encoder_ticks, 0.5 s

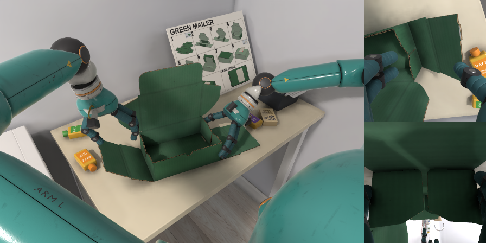R joints 67 83 -55 111 -61 39 35, 489 -170 31, 16 72 -67, -98 21 0, 126, tips 0 -78 144, 12 71 147, -12 76 146. L joints 130 61 -98 87 -57 74 103, 552 113 155, -7 -24 -97, 55 80 -24, 73, tips 0 47 145, 12 -43 146, -12 -44 146. Torso joints 386. Base. Camera 62 297 617, 60 -49 -64, -62 -78 2
2813,2995,1419,3311,1358,2495,2449,126,0,-78,144,12,71,147,-12,76,146,3525,2737,935,3034,1400,2884,3222,73,0,47,145,12,-43,146,-12,-44,146,386,0,0,2048

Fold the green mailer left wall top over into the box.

2813,2993,1419,3309,1360,2497,2448,119,0,-73,146,12,71,148,-12,69,148,3479,2767,937,3001,1448,2864,3255,57,0,40,138,12,-34,132,-12,-34,132,386,0,0,2048
